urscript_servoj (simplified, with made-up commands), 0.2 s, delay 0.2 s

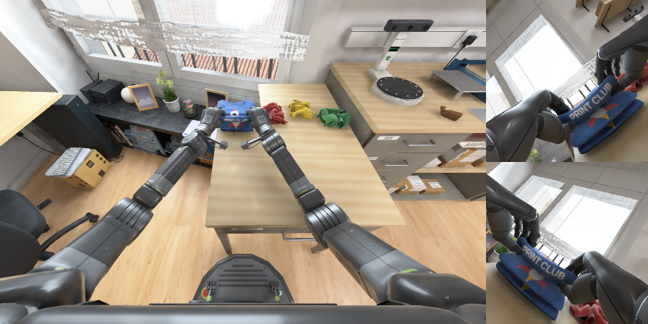R joints 40 2 -27 65 -14 -11 31, 721 -30 841, 73 24 -64, 61 20 77, 4, tips 16 41 122, 21 61 126, 3 59 124, -12 55 122, -27 57 109. L joints 43 17 -39 69 -27 -11 62, 721 96 842, 74 -23 -64, -61 20 -77, 5, tips 16 -39 123, 21 -59 125, 4 -59 126, -13 -54 122, -27 -55 109. Torso joints 250. Base. Head 0 49. Camera 110 1 1330, 60 0 -80, 0 -100 0
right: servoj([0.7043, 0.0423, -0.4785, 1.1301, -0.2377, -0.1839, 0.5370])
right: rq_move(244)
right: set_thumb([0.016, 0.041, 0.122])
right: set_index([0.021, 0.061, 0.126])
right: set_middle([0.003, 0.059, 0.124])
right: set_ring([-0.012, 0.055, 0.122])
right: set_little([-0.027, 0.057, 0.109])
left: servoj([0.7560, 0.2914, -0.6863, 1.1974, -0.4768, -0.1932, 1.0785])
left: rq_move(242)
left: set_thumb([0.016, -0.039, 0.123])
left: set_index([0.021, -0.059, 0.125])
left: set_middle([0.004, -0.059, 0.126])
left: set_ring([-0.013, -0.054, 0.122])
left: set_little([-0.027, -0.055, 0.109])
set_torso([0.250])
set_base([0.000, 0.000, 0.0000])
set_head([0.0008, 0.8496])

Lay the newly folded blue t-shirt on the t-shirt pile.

right: servoj([0.6799, 0.0389, -0.4602, 1.1460, -0.2577, -0.1637, 0.5300])
right: rq_move(255)
right: set_thumb([0.017, 0.054, 0.117])
right: set_index([0.020, 0.049, 0.122])
right: set_middle([0.004, 0.055, 0.123])
left: servoj([0.7271, 0.2851, -0.6571, 1.2150, -0.4990, -0.1825, 1.0769])
left: rq_move(255)
left: set_thumb([0.017, -0.054, 0.117])
left: set_index([0.021, -0.050, 0.122])
left: set_middle([0.005, -0.053, 0.123])
left: set_ring([-0.012, -0.053, 0.121])
set_base([0.000, 0.000, 0.0001])
